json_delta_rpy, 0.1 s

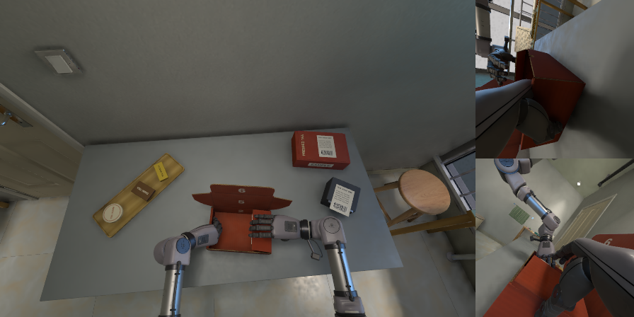R 319 -91 107, 4 61 -79, 6 79 61, 94, tips 15 -8 124, 25 100 126, 5 101 125, -16 101 122, -39 98 105. L 357 106 25, 62 -6 -78, 12 99 1, 4, tips 14 -36 123, 21 -56 123, 5 -55 125, -11 -55 121, -30 -55 109. Base. Head 0 63. Camera 223 0 905, 45 0 -89, 0 -100 0

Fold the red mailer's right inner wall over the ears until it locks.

{"right": {"position": {"x": -1.0, "y": -2.0, "z": -0.9}, "rotation": {"roll": 0.5, "pitch": 0.0, "yaw": 0.0}, "grip": 0.92, "thumb": {"thumb_x": -0.1, "thumb_y": -2.5, "thumb_z": -0.9}, "index": {"index_x": -0.3, "index_y": -4.3, "index_z": 0.1}, "middle": {"middle_x": 0.0, "middle_y": -3.0, "middle_z": 0.0}, "ring": {"ring_x": 0.0, "ring_y": -4.0, "ring_z": 0.0}, "little": {"little_x": 1.0, "little_y": -2.0, "little_z": 1.0}}, "left": {"grip": 0.00}}
